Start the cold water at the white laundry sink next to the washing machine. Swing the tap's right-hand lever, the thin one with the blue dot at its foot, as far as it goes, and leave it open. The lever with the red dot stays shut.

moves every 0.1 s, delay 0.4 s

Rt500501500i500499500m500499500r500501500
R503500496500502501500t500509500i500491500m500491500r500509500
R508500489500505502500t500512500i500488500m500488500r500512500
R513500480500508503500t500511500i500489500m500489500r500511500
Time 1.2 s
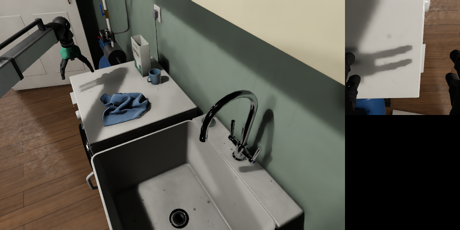C544 R370662504500600500411500454126t518426647i518574647m482574647r482426647e367600479

R518500473501511504500t500507499i500490499m500490499r500510499
R524499466501514505500t500506500i500489500m500489500r500511500
R528499458500517507500t500505500i500489500m500489500r500511500
R531498453500520508500t500506500i500488500m500488500r500512500
R534498451500522508500t500507500i500489500m500489500r500511500
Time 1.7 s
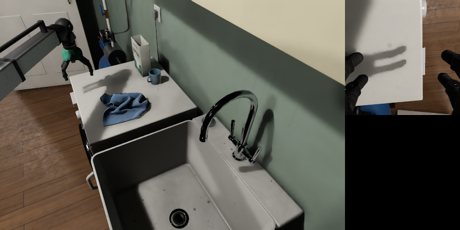C544 R374662497497600500407497463105t518439647i518561647m482561647r482439647e371600474

R536497449500523508500t500508500i500489500m500489500r500511500
R537497448500523509500t500509500i500495500m500495500r500505500
R538496447500524509500t500509500i500496500m500496500r500504500
R538496448499524509500t500509500
R537495449499524509500t500502500i500491499m500491499r500509499
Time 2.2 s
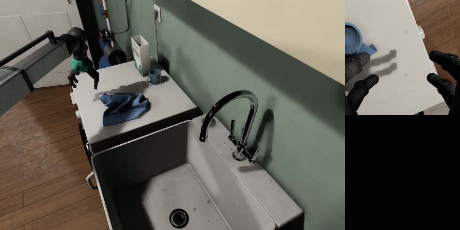C544 R392661470482598506402482503075t518450647i518542647m482542647r482458647e396600443

R537495450500524509500t500511499i500478496m500478496r500522496
R537495450500525509500t500505499i500495499m500495499r500505499
R536494451499525509500t500501500i500508501m500508501r500492501
R536494452500524509500i500513502m500513502r500487502
R537493453500524509500
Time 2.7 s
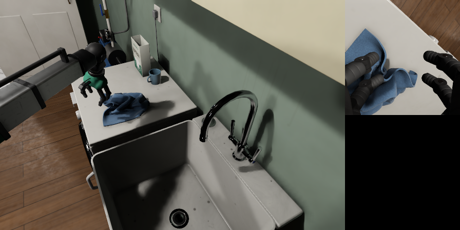C544 R413658442470594517418466546052t518462647i518530646m482530646r482470646e419600410

R538493453500524510500
R537493454501524510500t500499500
R537493454501524510500
R537492455501523510500
R538492456501523510500
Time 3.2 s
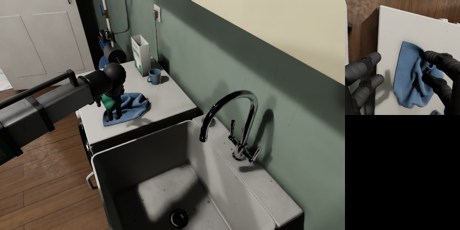C544 R434654416465588533456453577058t518463647i518537647m482537647r482463647e438600377

R540491456501524511500
R541490456502524511500
R542490456503523511500
R543490457503523511500
R544490458503523511500
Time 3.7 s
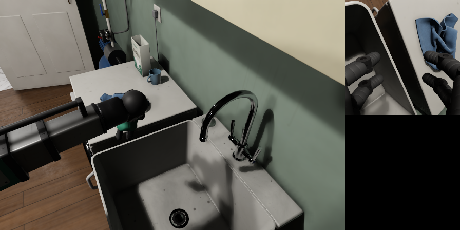C544 R453650393466580549499448585059t518462647i518537647m482537647r482463647e451600352

R546489459504522512500
R547488461504521512500
R549488463505520512500
R550488465505518512500
R553488468505517512500
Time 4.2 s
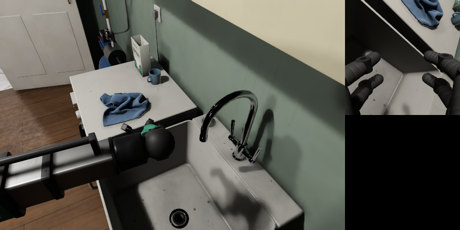C544 R477643370476570567547448571059t518462647i518537647m482537647r482463647e467600323

R554487472506516512500
R556486477507515512500
R558486483507513512500
R559486490507511512500
R560486496507509512500
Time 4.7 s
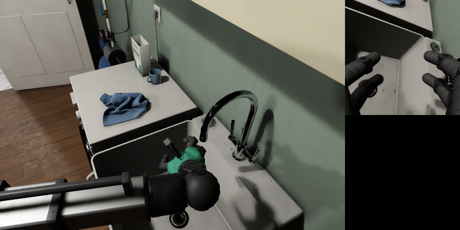C544 R506636351487558580580458544059t518462647i518537647m482537647r482463647e487600300

R561486504507508512500
R560485512507506513500
R554485519507504512500
R547487522506503511500
R538488522505502510500
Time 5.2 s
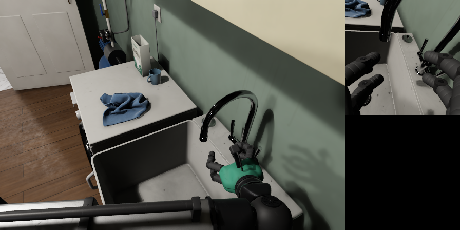C544 R539628345493545589595475521059t518462647i518537647m482537647r482463647e515600289

R531489521505501508500
R523492518504501506500
R516494514502501504500
R509496508502501502500
hold
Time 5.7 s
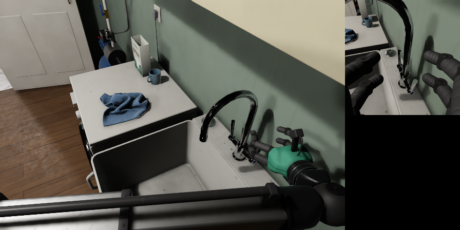C544 R567620357489532594599496513059t518462647i518537647m482537647r482463647e548600297

R501500500500500500500
hold
R500500500
R499502500
R500506500e500507500
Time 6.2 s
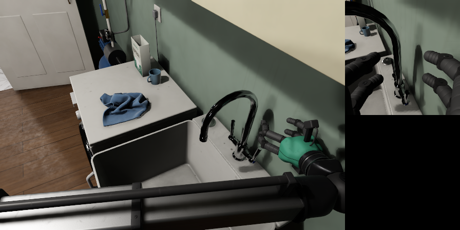C544 R571618361489529595599500512059t518462647i518537647m482537647r482463647e553600300

R501513500e500513500
R500520500e500518500
R500525500e500522500
R500529500e500522501
R500526500e500522501
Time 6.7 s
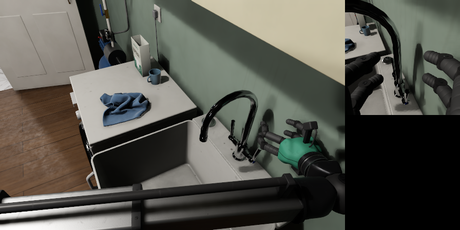C544 R571621361489529595599500512059t518462647i518537647m482537647r482463647e554603300

R500524500e500521500
R500525500e500521500
R500524500e500521500
R500524500e500521500
R500524499e500521500
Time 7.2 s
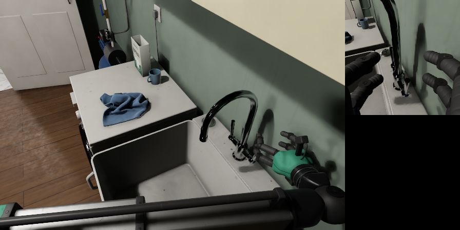C544 R571633361489531594599500512059t518462647i518537647m482537647r482463647e553613300

R500524500e500521500
R500524500e500521500
R500523500e500521500
R500519500e500521499
R500513500e500516499
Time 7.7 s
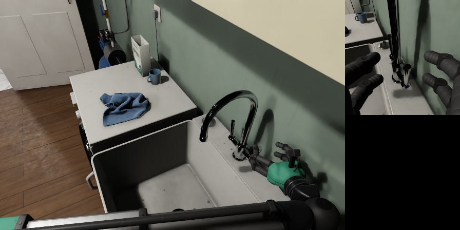C544 R571647361489531594599500512059t518462647i518537647m482537647r482463647e553628300

R500506500e500507500
hold
hold
R495503508498500500500
R490506517497500500500
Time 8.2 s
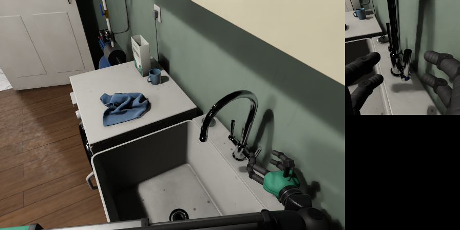C544 R571655361489529595599500512059t518462647i518537647m482537647r482463647e553637300

R493505523
R498502525499500500500
R498501523
R494500520
R492500515
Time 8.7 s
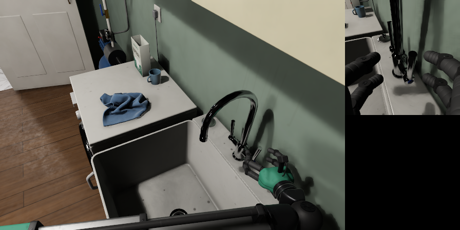C544 R569657366489532594599500512059t518462647i518537647m482537647r482463647e551637304

R492500510
R491499504
R490499499
R488499495
R486499494
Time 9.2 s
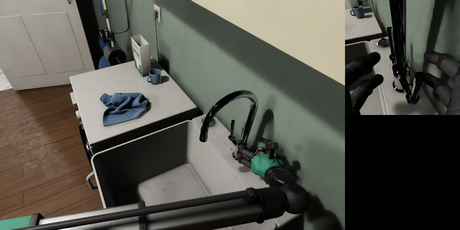C544 R566657377489532594599500512059t518462647i518537647m482537647r482463647e548637315

R483501492m500494500
R480503490498500500500m500490499
R479507490496500500500m500488499
R480510491495500500500m500486499
R481513492493501500500m500486499
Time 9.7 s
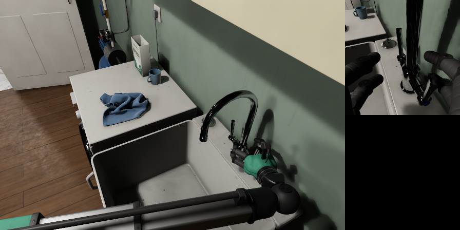C544 R559657375489532594599500512059t518462647i518537647m482546647r482463647e542637313

R483516493491501500500m500485499
R486517494491500500500m500485499
R489518496490500500500m500487499
R492516497491501501500
R495513498493501501500
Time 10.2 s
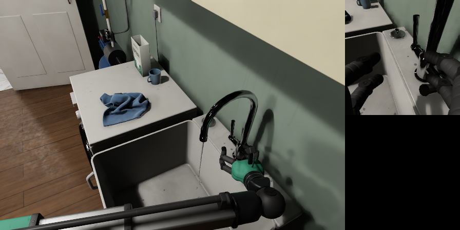C544 R550663371489542590599499512059t518462647i518537647m482541646r482463647e531637311

R498511498494500500500m500495499
R499508499496500500500m500497500
R499504499m500499500
Rm500500501
R500503498499501502500m500501500
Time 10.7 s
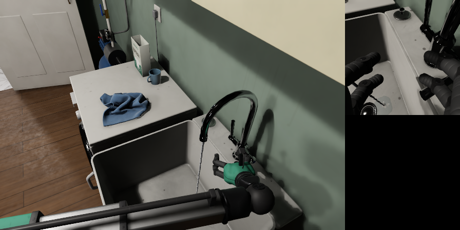C544 R546670370490554584599499512059t518462647i518537647m482532646r482463647e528637314

R501502498
R502501498500501503500t500496500i500504500m500504501r500496500
R502497497503501503500t500488500i500512500m500515501r500488500
R501491495506501504500t500480500i500520500m500527500r500480500
R501482490510500504500t500476500i500525500m500539497r500475500
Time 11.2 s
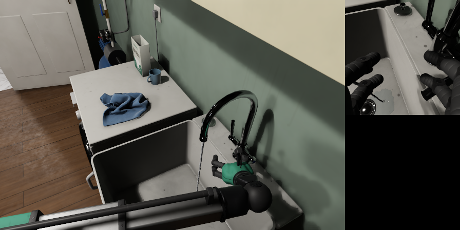C544 R545671370491555583599498512059t518462647i518537647m482534646r482463647e527637315

R498475485513500503500t500477500i500524500m500539494r500476500
R495473475514500502500t500487500i500517499m500519498r500483499
R493474465513500502500t500494500m500502501
R492478461511500502500t500495499m500494503
R491483460509500501500t500497499m500495502
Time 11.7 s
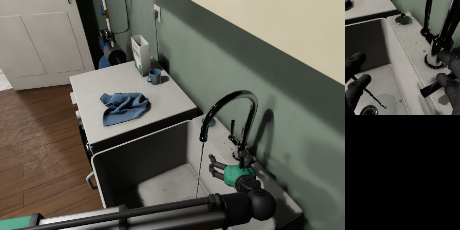C544 R545665368489545588599500512107t518438647i518561647m482566646r482439647e527637310

R492488463506500500500t500499500
R493492468504500501500
R495495477
R497497484502500500500
R498499493
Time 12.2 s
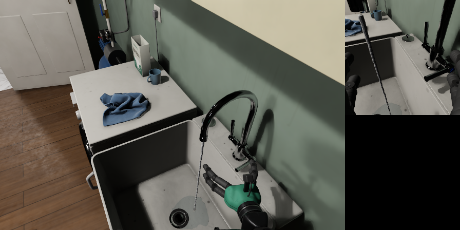C544 R541653346489525596599500512126t518425646i518574646m482575646r482426646e523637286

R499500498
hold
hold
hold
hold
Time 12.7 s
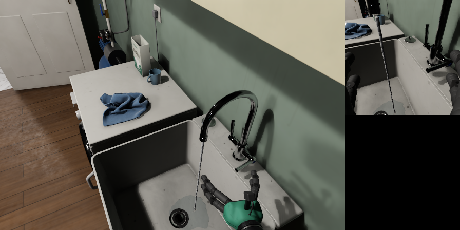C544 R539651339489523597599500512126t518426647i518574646m482574646r482426646e521637279

hold
hold
hold
hold
hold
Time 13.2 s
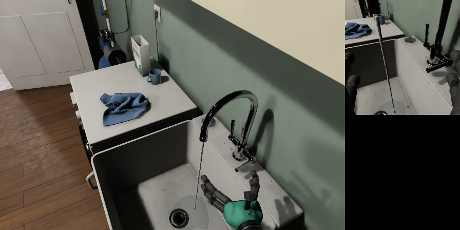C544 R539651339488523597599500512126t518426647i518574646m482574646r482426646e521637279

hold
hold
hold
hold
hold
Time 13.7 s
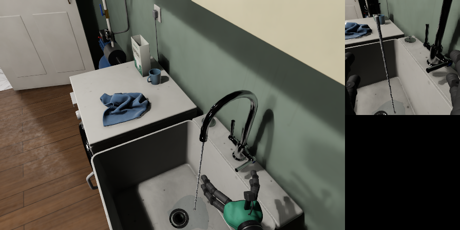C544 R539651339488523597599500512126t518426647i518574646m482574646r482426646e521637279

hold
hold
hold
hold
hold
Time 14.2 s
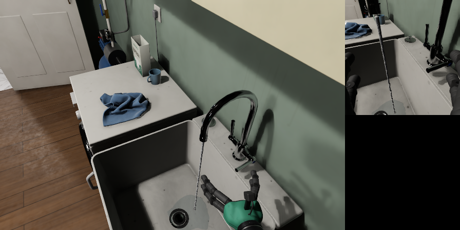C544 R539651339488523597599500512126t518426647i518574646m482574646r482426646e521637279

done
